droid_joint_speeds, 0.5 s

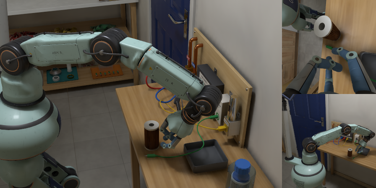R joints 44 65 46 8 100 -9, 375 -369 87, -39 45 -81, 67 -47 -58, 24, tips 0 26 111, 15 8 147, -15 8 147. Torso joints 277. Base. Camera -37 -1307 920, 28 80 -53, 93 -35 -3

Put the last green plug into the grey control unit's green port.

[-0.14, 0.25, -0.26, -0.33, 0.15, -0.07, 0.83, 0.000, 0.000, 0.000, 0.000, 0.000, 0.000, 0.000, 0.000, 0.000, 0.000, 0.000, 0.000, 0.000]
